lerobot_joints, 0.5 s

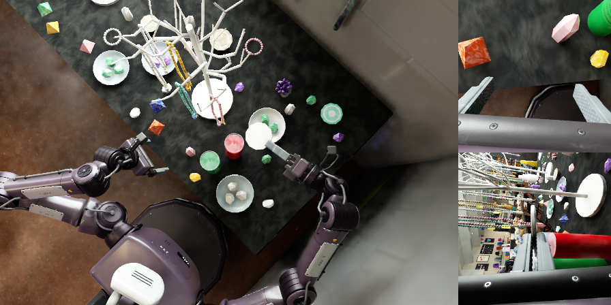R joints 100 22 -56 55 -69 50 -47, 584 30 245, -11 98 -17, 24 -14 -96, 6. L joints 52 124 -4 144 -67 46 -40, 315 281 61, 39 -19 -90, -17 -98 13, 110. Torso joints 352. Camera 413 19 1161, 8 9 -99, 71 -71 0
{"right_j1.pos": 99.5, "right_j2.pos": 22.3, "right_j3.pos": -55.8, "right_j4.pos": 54.9, "right_j5.pos": -69.4, "right_j6.pos": 50.0, "right_j7.pos": -46.9, "right_grip.pos": 5, "left_j1.pos": 52.3, "left_j2.pos": 124.1, "left_j3.pos": -3.7, "left_j4.pos": 144.0, "left_j5.pos": -67.4, "left_j6.pos": 46.5, "left_j7.pos": -39.8, "left_grip.pos": 100, "t1.pos": 351.5}

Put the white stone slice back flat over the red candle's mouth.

{"right_j1.pos": 88.3, "right_j2.pos": 19.3, "right_j3.pos": -45.1, "right_j4.pos": 62.4, "right_j5.pos": -69.6, "right_j6.pos": 50.7, "right_j7.pos": -36.4, "right_grip.pos": 0, "left_j1.pos": 52.4, "left_j2.pos": 124.1, "left_j3.pos": -3.7, "left_j4.pos": 144.0, "left_j5.pos": -67.4, "left_j6.pos": 46.5, "left_j7.pos": -39.8, "left_grip.pos": 100, "t1.pos": 351.6}
